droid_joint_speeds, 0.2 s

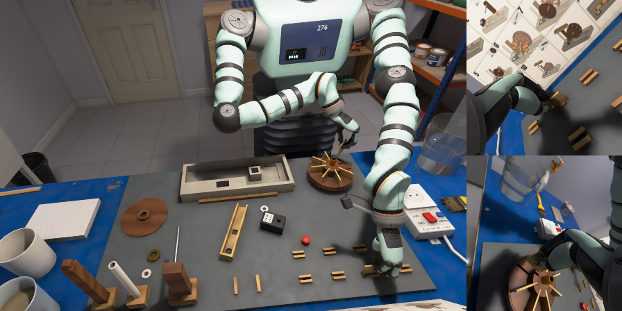R joints 62 24 -73 124 59 -99 90, 327 74 125, 0 1 -100, 71 70 0, 0, tips 13 34 104, 18 46 105, 3 46 105. L joints 82 5 -92 21 81 -46 62, 683 27 46, 0 0 -100, -100 1 0, 0, tips 13 -33 105, 18 -45 106, 4 -46 105. Torso joints 254. Base. Camera 934 -286 650, -75 1 -66, 7 99 -7

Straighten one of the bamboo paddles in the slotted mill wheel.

[-0.09, 0.01, -0.10, 0.07, -0.37, 0.04, -0.03, 1.00, 0.000, 0.000, 0.000, 0.000, 0.000, 0.000, 0.000, 0.000, 0.000, 0.00, 0.01, 0.00, 0.01, 0.00, 0.00, 0.01, 1.00, 0.000, 0.000, 0.000, 0.000, 0.000, 0.000, 0.000, 0.000, 0.000, 0.000, 0.000, 0.000, 0.00]
